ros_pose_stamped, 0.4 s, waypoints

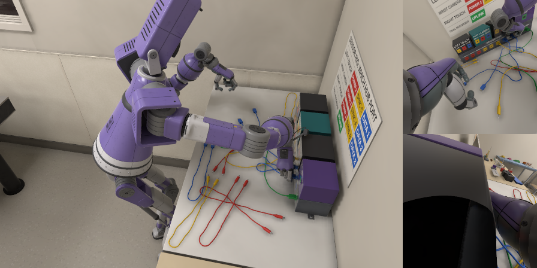R 533 -325 27, 23 -23 -95, -63 -78 3, 8, tips 14 30 108, 18 61 110, 7 45 62, -11 43 56. L 421 153 169, -2 -17 -98, -89 45 -6, 14, tips 17 -26 107, 17 -68 108, 6 -43 74, -10 -40 66. Base. Camera -40 -968 1041, 20 69 -69, 95 -31 -3
right_pose: {position: {x: 0.5325, y: -0.3251, z: 0.0272}, orientation: {x: 0.931, y: -0.326, z: 0.150, w: 0.070}}
right_gripper: {position: 0.0080}
right_thumb: {thumb_x: 0.0145, thumb_y: 0.0304, thumb_z: 0.1075}
right_index: {index_x: 0.0177, index_y: 0.0614, index_z: 0.1099}
right_middle: {middle_x: 0.0066, middle_y: 0.0454, middle_z: 0.0624}
right_ring: {ring_x: -0.0108, ring_y: 0.0431, ring_z: 0.0556}
left_pose: {position: {x: 0.4208, y: 0.1531, z: 0.1689}, orientation: {x: 0.520, y: -0.850, z: 0.070, w: 0.052}}
left_gripper: {position: 0.0143}
left_thumb: {thumb_x: 0.0170, thumb_y: -0.0263, thumb_z: 0.1066}
left_index: {index_x: 0.0173, index_y: -0.0679, index_z: 0.1079}
left_middle: {middle_x: 0.0062, middle_y: -0.0434, middle_z: 0.0743}
left_ring: {ring_x: -0.0099, ring_y: -0.0400, ring_z: 0.0657}
base: {forward: 0.0000, left: 0.0000, turn_left: 0.000}

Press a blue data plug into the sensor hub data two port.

right_pose: {position: {x: 0.5080, y: -0.3110, z: 0.0691}, orientation: {x: 0.927, y: -0.327, z: 0.172, w: 0.069}}
right_gripper: {position: 0.0142}
right_thumb: {thumb_x: 0.0173, thumb_y: 0.0271, thumb_z: 0.1063}
right_index: {index_x: 0.0175, index_y: 0.0659, index_z: 0.1082}
right_middle: {middle_x: 0.0066, middle_y: 0.0441, middle_z: 0.0710}
right_ring: {ring_x: -0.0098, ring_y: 0.0417, ring_z: 0.0613}
left_pose: {position: {x: 0.4207, y: 0.1531, z: 0.1692}, orientation: {x: 0.520, y: -0.850, z: 0.070, w: 0.052}}
left_gripper: {position: 0.0141}
left_thumb: {thumb_x: 0.0168, thumb_y: -0.0263, thumb_z: 0.1058}
left_middle: {middle_x: 0.0062, middle_y: -0.0436, middle_z: 0.0738}
left_ring: {ring_x: -0.0105, ring_y: -0.0401, ring_z: 0.0653}
base: {forward: -0.0001, left: 0.0001, turn_left: 0.000}
